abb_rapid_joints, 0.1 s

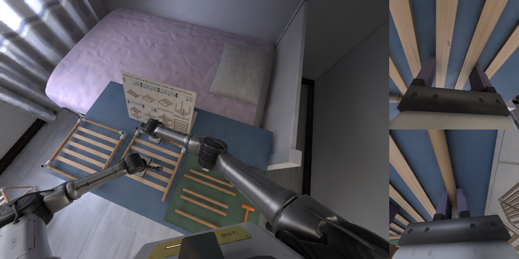R joints 46 -17 -71 40 39 -77 -3, 488 153 14, 0 0 -100, 86 -51 0, 14. L joints 40 53 -89 113 44 -68 -52, 331 247 12, 1 1 -100, -86 51 0, 70. Torso joints 442. Base. Camera 215 -10 785, 36 -6 -93, -17 -98 0
T_ROB_R: MoveAbsJ [46.0,-17.5,-70.6,40.0,38.5,-76.9,-3.3], vmax, fine, tool0;
T_ROB_R: g_MoveTo 14.4;
T_ROB_L: MoveAbsJ [40.0,52.6,-88.8,112.5,44.4,-68.4,-51.7], vmax, fine, tool0;
T_ROB_L: g_MoveTo 70.3;
Set_torso [441.7];
Set_base [0.0,0.0,0.0];

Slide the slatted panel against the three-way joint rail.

T_ROB_R: MoveAbsJ [46.0,-17.6,-70.6,40.0,38.6,-76.9,-3.3], vmax, fine, tool0;
T_ROB_R: g_MoveTo 33.6;
T_ROB_L: MoveAbsJ [40.0,52.6,-88.7,112.5,44.6,-68.3,-51.8], vmax, fine, tool0;
T_ROB_L: g_MoveTo 83.5;
Set_base [0.1,0.0,0.0];
